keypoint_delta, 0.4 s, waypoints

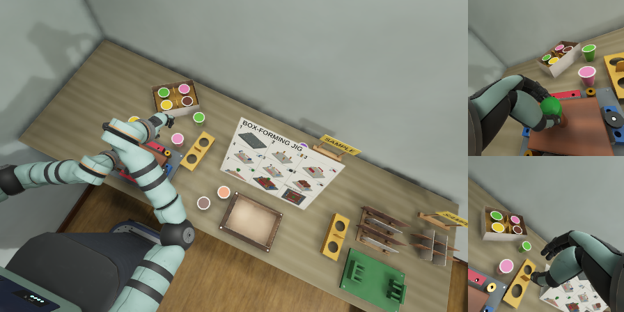R -152 697 302, 3 100 5, 57 -6 82, 34, tips 12 16 104, 18 62 105, 3 63 105. L -266 831 260, 31 95 3, 9 0 -100, 31, tips 12 -18 104, 18 -61 105, 3 -61 105. Base. Camera 964, 10 95 30, 99 -11 0

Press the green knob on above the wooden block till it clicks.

R501500499497500497502500504t499499499i500500500m500500500 L500504500499500514501500486t505466487i499523493m501514495 B500500500
